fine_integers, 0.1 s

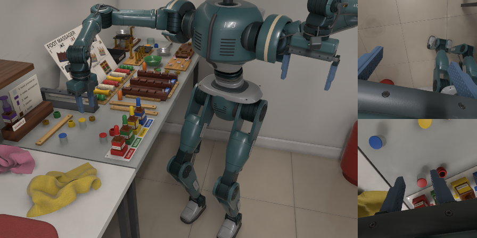R 513 -317 143, 0 0 -100, -100 -8 0, 43. L 305 396 373, 0 0 -100, 0 -100 0, 110. Base. Camera 1174 567 753, -70 -48 -53, -57 82 1
51316,-31747,14302,23049,-21328,33,4339,30469,39612,37269,31416,14,23,11000,0,0,0

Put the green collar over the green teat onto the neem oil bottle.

50878,-36925,13631,24655,-19461,15,4339,30467,39633,37272,31423,14,12,11000,-13,3,0
